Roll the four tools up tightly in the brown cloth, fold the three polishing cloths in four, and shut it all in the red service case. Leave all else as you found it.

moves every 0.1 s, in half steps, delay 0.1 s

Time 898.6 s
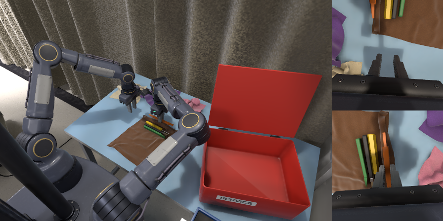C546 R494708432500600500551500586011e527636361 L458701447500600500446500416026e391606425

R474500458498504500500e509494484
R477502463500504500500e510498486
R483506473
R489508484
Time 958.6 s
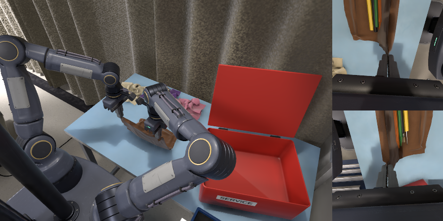C546 R495678386500600500554500584002e528606317 L451677414500600500447500416002e378589404

R505490505 L505490507
R505490505 L503490508
R503490506 L503490508
R503490508 L503490508
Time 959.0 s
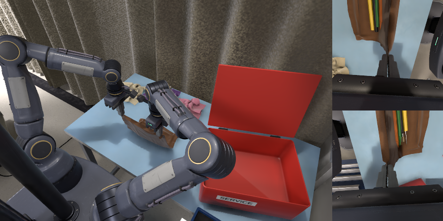C546 R496676388500600500553500585002e528606317 L452675416500600500447500415002e379589404

R503490508 L503490506
R505490505 L505490505
R503492506 L505490507
R503492504 L503492506
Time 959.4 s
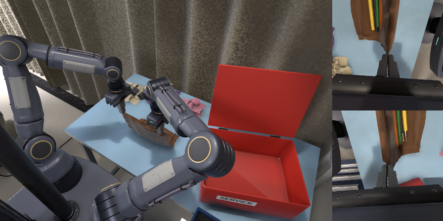C546 R497674389500600500554500584002e528606318 L453673417500600500446500416002e380590405

R503494504 L501492504
hold
hold
hold
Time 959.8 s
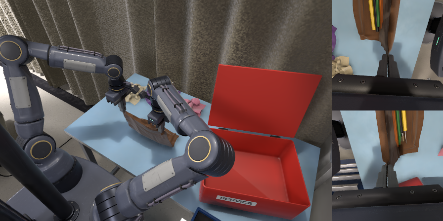C546 R497674390500600500553500584002e528606318 L454672418500600500447500416002e380590405

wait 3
R495500493 L495502495
R490502488e503502495 L492504487
R484506480 L486506480
R482508477 L484506476
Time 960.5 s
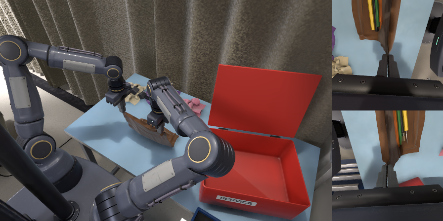C546 R496674389500600500554500584002e528606317 L453673417500600500447500415002e379589404

R481508473 L481508475
R481508471 L481508475
R479508471 L481508475
R479508471 L481510473498498502500
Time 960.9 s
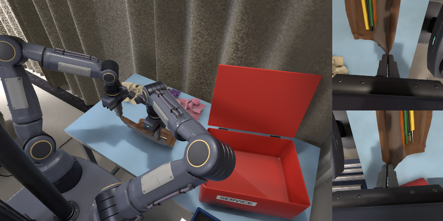C546 R493676383500600500553500585002e526604314 L449675412500600500447501415002e376588401

R479508473 L481510473
R481508473 L481508475500500500500
R481508473 L481506475
R481506473e498498486 L483504474
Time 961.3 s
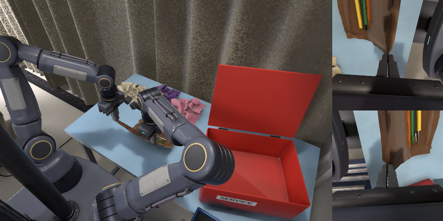C546 R489678378500600500554500584002e524602310 L446677407500600500447500415002e374587399

R483504474e498498486 L484504476
R483502474 L486502478
R483502474 L484502478
R483502474 L484502478
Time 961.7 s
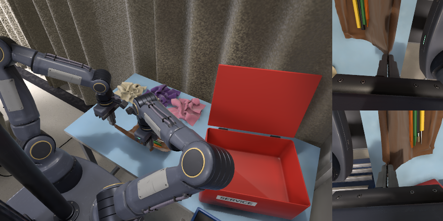C546 R485679373500600500554500584002e523601307 L443678402500600500447500415002e372586396

R483502474 L484502476
R483502474 L486502478
R481502475 L486502478
R483502474 L486502478
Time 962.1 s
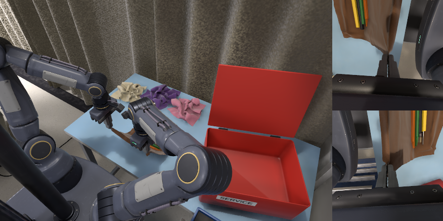C546 R482680368500600500554500584002e520599303 L440678398500600500447500415002e370585394

R483502473 L486502476
R483502474 L486502478
R486500480 L487502482
R491500485 L492500487
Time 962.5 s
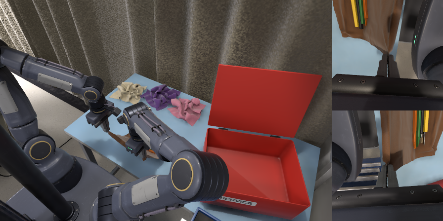C546 R479681363500600500553500585002e518597299 L437679393500600500447500415002e368585391

R494500491 L494498491
hold
L498500498
hold
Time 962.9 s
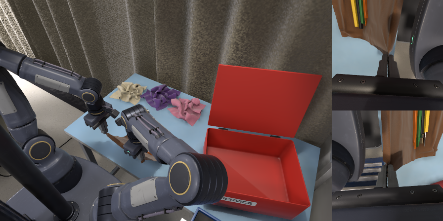C546 R478681362500600500554500584002e518597299 L437679392500600500447500415002e367584391

hold
hold
hold
R503496504 L502496502
R508494509 L505494505
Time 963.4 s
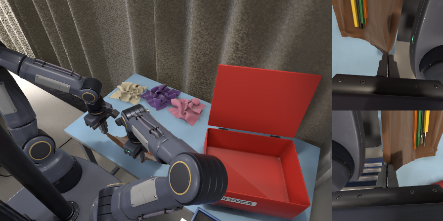C546 R478681362500600500554500584002e518597299 L437679392500600500447500415002e367585391

R515490514 L510492512
R517490517 L515490516
R520488521 L517488517
R520488521 L517490515
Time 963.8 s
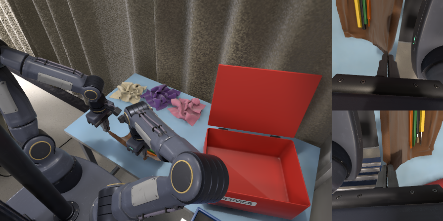C546 R482679365500600500554500584002e519598300 L439678395500600500447500415002e369585393

R520488521 L517490515
R520488521 L517488515
R522488521 L517488515
R520488521 L517488515
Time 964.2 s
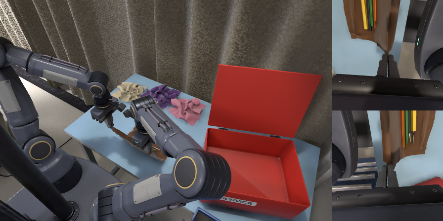C546 R486677370500600500554500584002e521599302 L443675399500600500447500415002e372586396

R518488519 L515490516
R517488517 L515490516
R515488516 L513488514
R510488512 L510486510
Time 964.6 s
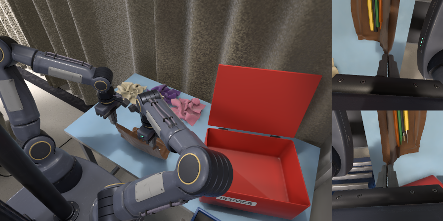C546 R490675374500600500553500584002e522600304 L447673402500600500447500415002e374586398

R508488511 L508486509
R508488511e510510510 L508488509
R508488513e512510510 L508488509
R508488511e508506509 L508488509
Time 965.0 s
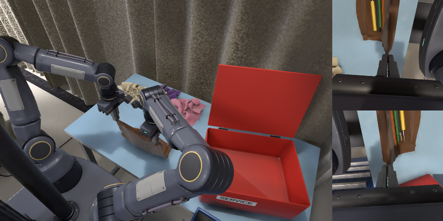C546 R492672377500600500554500584002e524602306 L449671404500600500447500415002e375587399

R508488511e503502508 L508486509
R506490509e503502508 L506488509
R505490507e501502506 L503488508
R505490507 L503490508
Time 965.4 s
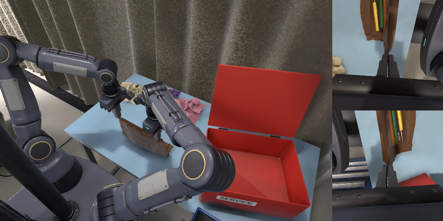C546 R494670379500600500553500585002e524602307 L451669406500600500447500415002e376587399

R503490506 L503490506
R503488508 L503488508
R503490506 L503488508
R503490508 L503490508
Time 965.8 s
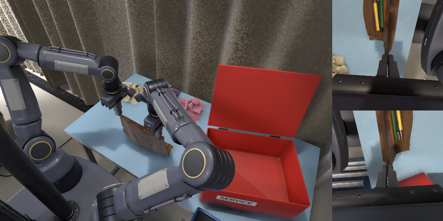C546 R495668381500600500553500584002e524602308 L452666408500600500447500415002e377587400

R503490508 L503490508
R503490508 L503488506
R503490504 L503490504
R502492502 L502492502
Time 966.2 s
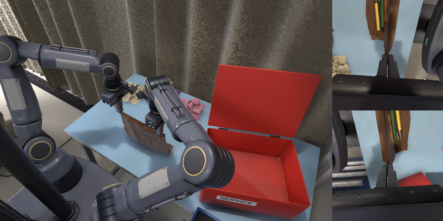C546 R496667382500600500553500584002e524602309 L452665410500600500447500415002e377587400

L500496502
hold
hold
hold
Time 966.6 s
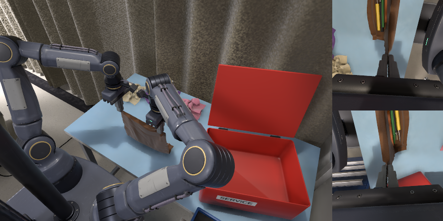C546 R497666383500600500553500584002e524602310 L453664410500600500447500415002e377587400

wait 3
R501498506 L501500504
R506500513498500498500 L506500509500500498500
R512502522497500494500 L511502518497500496500
R518502531497498492500 L517504526497500496500
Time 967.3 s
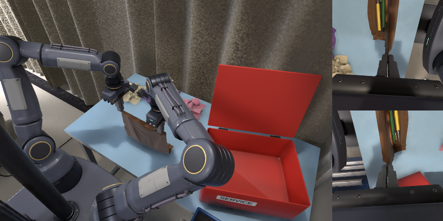C546 R498666385501600499554501584002e525603313 L454664412501600500447500415002e378588401

R521502537497498492500 L520504531497500494500
R523502539495500493500 L520504533497502494500
R523502539494500491500 L520506533497500494500
R523504539496500490500 L520506535497500494500e515516530
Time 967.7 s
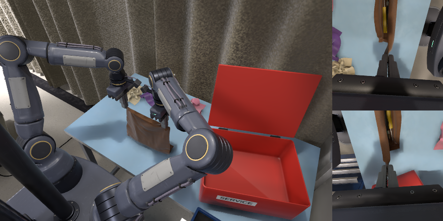C546 R503667392506600495553501585002e527606323 L458665418504600497446500416002e381590406

R523508539496500490500 L522510535497500494500
R523510539496500490500e505524552 L523512537497500494500
R523514541494500491500 L525516538497500494500
R525516540494500491500 L525516540497500494500
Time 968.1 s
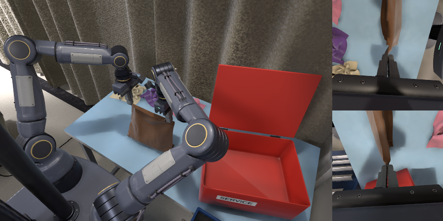C546 R508669401512599492553500585002e527610333 L463668426507600495447499416002e385594412

R525518538494500491500 L525518540499500494500
R525520538496500490500 L523520541499500494500
R522522535 L523524537
R520526535499500496500 L522528535499500496500
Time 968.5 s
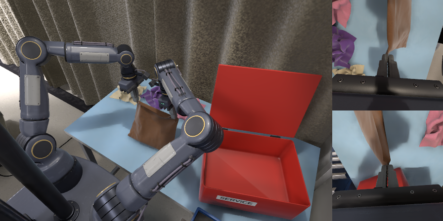C546 R513673409518598488553501585002e526614342 L468672435511599493446500416002e389598417

R520530533 L522530533500500498500
R520532533 L520532533
R520532531 L520534531
R519534529e505532528 L519536529
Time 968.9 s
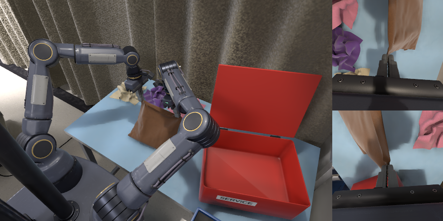C546 R517679415519597487553501585002e526618347 L472678441512599492446500416002e393602421

R517536527e505534528 L519538527
R514538524e504532524 L517540526
R514540522 L514542524
R514542520 L512540522
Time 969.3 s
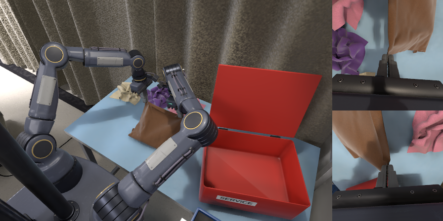C546 R521687422518597488553501585002e527626353 L477687448512599492446500416002e399609426

R514542520 L512542520
R509542517 L511542516
R506540511 L508542511
R505540507 L505542507
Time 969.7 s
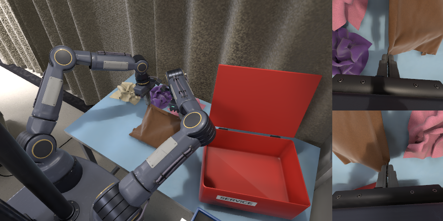C546 R523697426519597488553501585002e527630357 L480696452512599492446500416002e403615429

R503538506 L503542506
R503538504e506528511 L503540506
R503536504 L501536506
R503534504 L501534504
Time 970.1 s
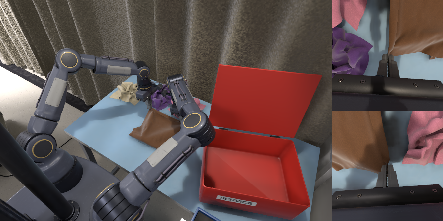C546 R524705427519597488553500585002e528635359 L481705454512599493446500416002e405619431

R500528502 L500530502
R500522502 L502524500
R500518502 L502518500
R500516500 L500516502
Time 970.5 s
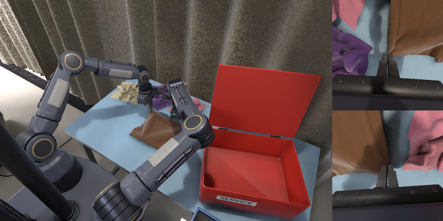C546 R525711428519597488553500585002e528638360 L481711454512599492446500416002e407621432

R500516500 L500516502
R500514500 L500516500
R500512500 L500512500
R500506500 L498506500
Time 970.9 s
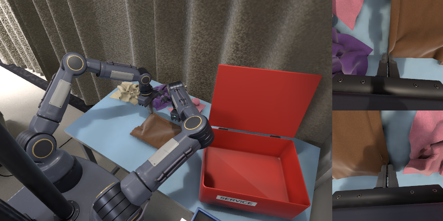C546 R525714429519597488553500585002e529639360 L481714455512599492446500416002e408623433

L498502500
hold
hold
hold
